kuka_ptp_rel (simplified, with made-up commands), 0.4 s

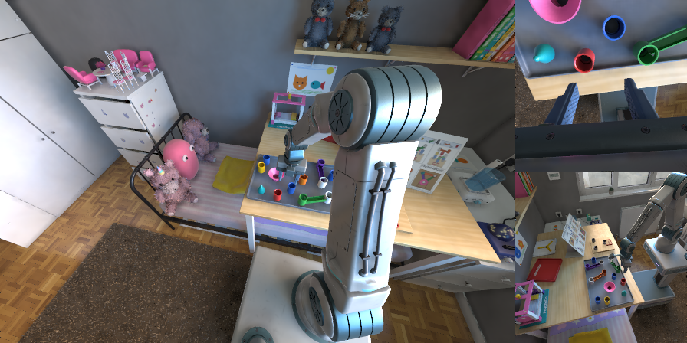R joints -23 24 -2 119 1 38 20, 462 154 180, -1 0 -100, 0 -100 0, 56. Torso joints 528. Base. Camera -3 169 783, 61 16 -77, 25 -97 0

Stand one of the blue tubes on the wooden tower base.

PTP_REL {A1 4.71, A2 11.07, A3 0.24, A4 -6.11, A5 0.57, A6 -4.98, A7 -4.87}
